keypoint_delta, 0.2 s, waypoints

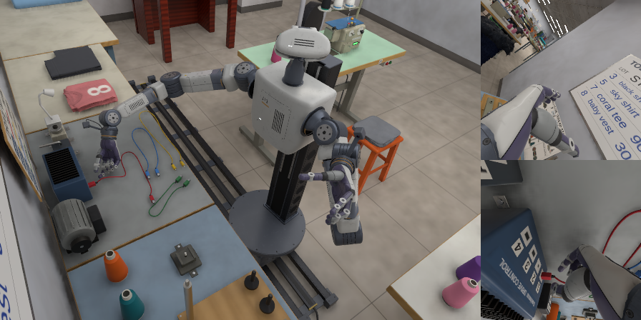R -481 990 868, -11 16 -98, 13 98 15, 13, tips 15 27 125, 15 67 126, 6 43 74, -10 40 65, -21 39 59. L 228 583 478, -88 -13 -45, -46 -1 89, 96, tips 15 12 123, 21 -106 124, 4 -106 125, -13 -107 122, -28 -104 102. Base. Camera 1851, 6 71 70, 100 -8 0

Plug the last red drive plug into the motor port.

R514458513529535502512524508t500500500i500501500m500500499r500500501l500500500 L501500500499501499499501499 B500500500
